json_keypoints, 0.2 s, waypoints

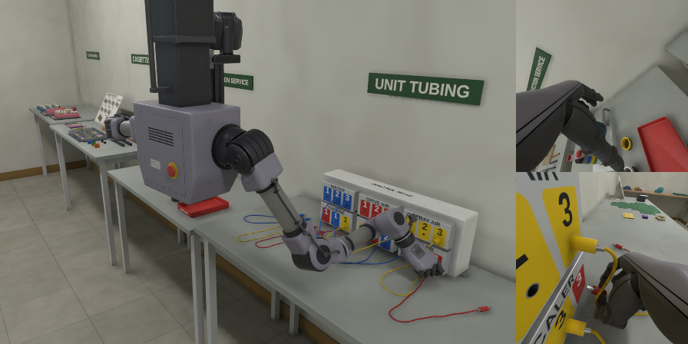R 542 -552 24, 48 -4 -88, -25 -96 -9, 1, tips 15 35 108, 22 57 110, 5 45 63, -12 43 56, -28 40 51. L 469 483 298, 9 34 -94, -98 -12 -14, 96, tips 15 12 123, 26 -105 124, 5 -106 125, -16 -106 122, -40 -102 103. Base. Camera -666 -934 730, 69 66 -31, 70 -72 1
{"right": {"points": [484.8, -547.5, 129.2, 545.0, -541.9, 25.0, 539.8, -562.4, 23.1], "thumb": [14.8, 34.8, 108.3], "index": [21.8, 57.2, 110.3], "middle": [5.0, 44.7, 63.0], "ring": [-11.8, 43.2, 55.6], "little": [-27.7, 40.1, 51.1]}, "left": {"points": [458.3, 442.2, 411.0, 412.2, 475.4, 290.4, 526.2, 489.7, 306.6], "thumb": [15.0, 12.0, 123.1], "index": [25.9, -105.4, 124.4], "middle": [5.0, -106.2, 125.3], "ring": [-16.1, -106.3, 121.7], "little": [-39.7, -102.0, 103.2]}, "base": [0.0, 0.0, 0.000]}

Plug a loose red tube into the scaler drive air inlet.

{"right": {"points": [485.0, -550.7, 128.3, 546.5, -542.3, 25.1, 542.8, -562.0, 23.3], "thumb": [16.6, 39.7, 106.5], "index": [21.7, 51.8, 107.7], "middle": [5.0, 44.5, 63.2], "ring": [-11.6, 43.3, 55.6], "little": [-27.5, 40.2, 51.0]}, "left": {"points": [458.5, 442.4, 411.2, 412.4, 475.7, 290.6, 526.4, 490.0, 306.8]}}
